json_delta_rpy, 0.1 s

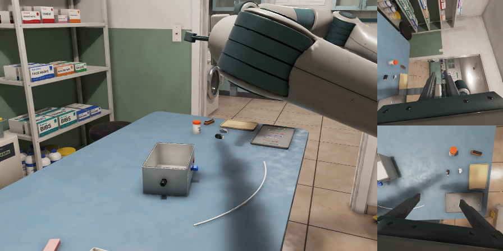R 706 -155 215, 0 0 -100, 0 -100 0, 128. L 742 0 390, 60 -80 -6, 7 -2 100, 26. Camera 227 910 453, 53 -79 -31, -83 -55 1

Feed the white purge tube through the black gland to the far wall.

{"right": {"position": {"x": -0.1, "y": -0.4, "z": 0.0}}, "left": {"position": {"x": -35.7, "y": -24.2, "z": -28.5}, "rotation": {"roll": 8.1, "pitch": -4.1, "yaw": -8.8}}}
